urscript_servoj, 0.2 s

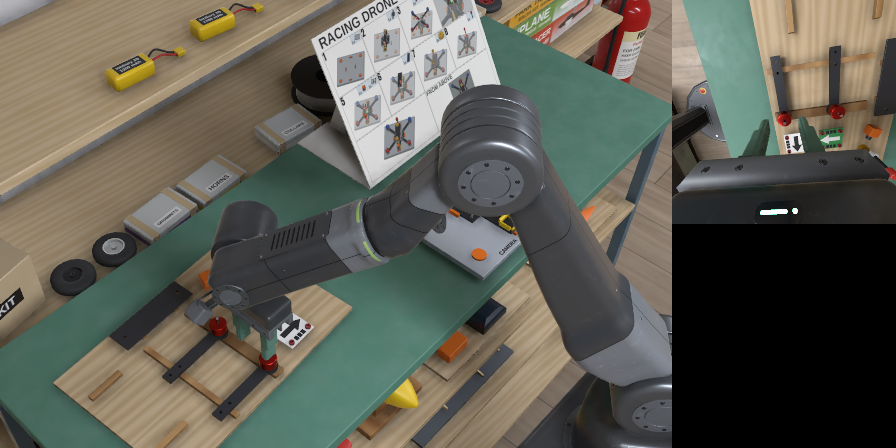R joints -37 43 80 0 57 -56, 526 270 965, 1 0 -100, 100 5 1, 41. Torso joints 497. Base. Camera -73 733 2004, 47 -50 -73, -72 -70 1
servoj([-0.6465, 0.7486, 1.3941, -0.0052, 0.9935, -0.9713])
rq_move(160)
set_torso([0.497])
set_base([0.000, 0.000, 0.0000])

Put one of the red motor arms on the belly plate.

servoj([-0.6938, 0.7935, 1.3585, 0.0031, 0.9873, -0.9808])
set_base([0.000, 0.000, -0.0001])
